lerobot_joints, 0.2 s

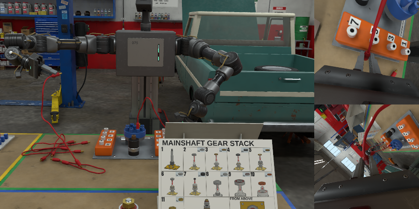R joints 93 67 -85 69 -69 64 -32, 553 -432 427, 20 91 -36, -50 -22 -84, 15. L joints 82 33 -125 93 -29 16 -115, 468 158 69, -16 -52 -84, -98 -3 20, 15. Torso joints 921. Base. Camera 2073 -21 697, -96 5 -26, 4 100 2
{"right_j1.pos": 93.4, "right_j2.pos": 67.4, "right_j3.pos": -85.1, "right_j4.pos": 68.6, "right_j5.pos": -68.6, "right_j6.pos": 63.5, "right_j7.pos": -32.1, "right_grip.pos": 14, "left_j1.pos": 82.4, "left_j2.pos": 33.3, "left_j3.pos": -125.4, "left_j4.pos": 93.5, "left_j5.pos": -28.6, "left_j6.pos": 15.8, "left_j7.pos": -114.7, "left_grip.pos": 14, "t1.pos": 921.4, "forward.pos": 0.0, "left.pos": 0.0, "turn_left.pos": 0.0}

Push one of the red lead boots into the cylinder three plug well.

{"right_j1.pos": 101.8, "right_j2.pos": 66.8, "right_j3.pos": -96.3, "right_j4.pos": 61.4, "right_j5.pos": -70.4, "right_j6.pos": 74.1, "right_j7.pos": -43.6, "right_grip.pos": 0, "left_j1.pos": 82.4, "left_j2.pos": 33.3, "left_j3.pos": -125.4, "left_j4.pos": 93.5, "left_j5.pos": -28.6, "left_j6.pos": 15.8, "left_j7.pos": -114.7, "left_grip.pos": 0, "t1.pos": 921.3, "forward.pos": 0.0, "left.pos": 0.0, "turn_left.pos": 0.0}
